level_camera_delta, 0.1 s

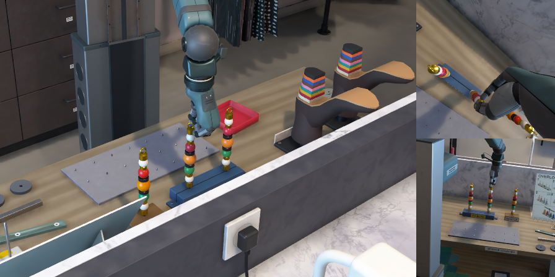R 0 849 1365, -36 80 49, 47 60 -64, 2, tips 20 34 123, 16 57 124, 7 45 63. Base. Camera 1048, 2 54 84, 100 -4 0

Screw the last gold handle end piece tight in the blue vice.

R495500497500560500498t497510498i501492497m500500500 B500500500
